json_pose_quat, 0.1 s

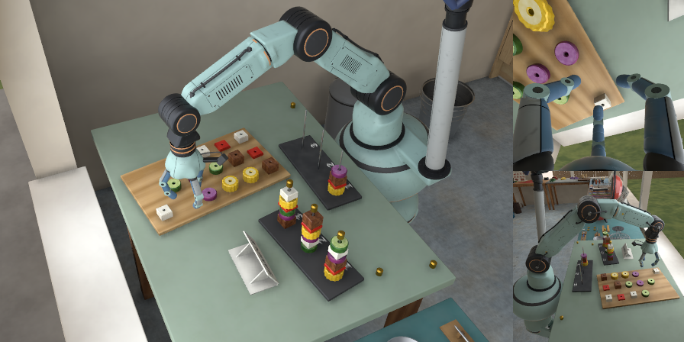R 568 76 81, -2 0 -100, 80 60 -1, 61, tips 0 -38 146, 33 19 146, -33 19 146. Base. Camera 834 995 1054, -32 -65 -69, -90 43 2
{"arm": {"position": [0.568, 0.076, 0.081], "rotation": [0.009, -0.447, -0.895, 0.002], "gripper": 0.061, "thumb": [0.000, -0.038, 0.146], "index": [0.033, 0.019, 0.146], "middle": [-0.033, 0.019, 0.146]}, "base": [0.000, 0.000, 0.000]}

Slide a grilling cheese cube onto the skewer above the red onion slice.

{"arm": {"position": [0.615, 0.065, 0.064], "rotation": [0.004, -0.443, -0.897, 0.003], "thumb": [0.000, -0.039, 0.146], "middle": [-0.034, 0.019, 0.146]}}
